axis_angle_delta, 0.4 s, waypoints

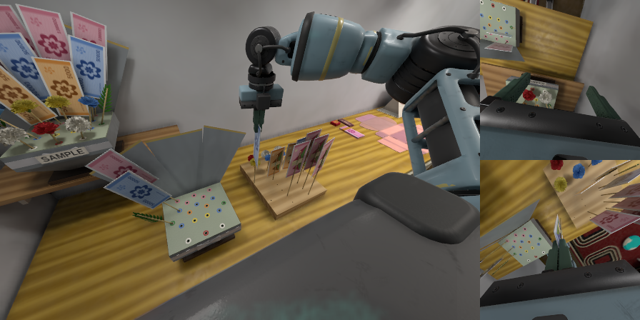R 460 -277 397, -1 0 -100, -32 -95 1, 0. L 500 359 572, 0 1 -100, 1 100 1, 110. Base. Head -26 41. Camera 88 -36 650, 68 -33 -66, -43 -90 0

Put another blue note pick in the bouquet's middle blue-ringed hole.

right position: 0.0 6.0 1.4; rotation: 0.01 -0.01 1.00 30.9
left position: 0.0 0.0 -0.1; rotation: -0.70 -0.09 0.71 0.7
base: 0.0 0.0 0.0
head: 0.1 0.0
